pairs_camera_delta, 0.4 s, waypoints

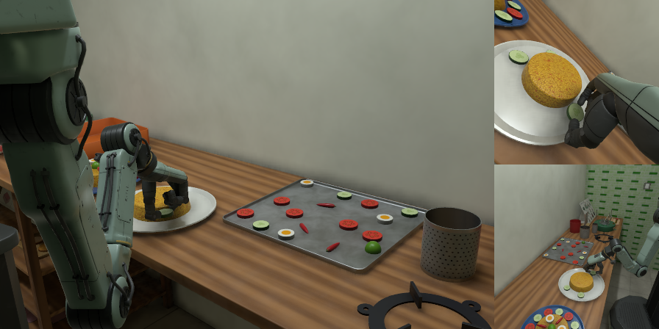R -202 127 1225, 7 95 30, 56 -29 78, 20, tips 22 28 129, 23 82 130, 8 53 85, -13 49 75. Base. Camera 547, -4 -94 -33

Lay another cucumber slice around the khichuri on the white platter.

position x=-11 y=-34 z=-7 rotation rx=-1.7 ry=-14.9 rz=-7.5 grip=-2 thumb thumb_x=+0 thumb_y=+1 thumb_z=+0 index index_x=+0 index_y=-2 index_z=-1 middle middle_x=+0 middle_y=+0 middle_z=+0 ring ring_x=+0 ring_y=+0 ring_z=+1 | base forward=+0 left=+0 turn_left=+0.0
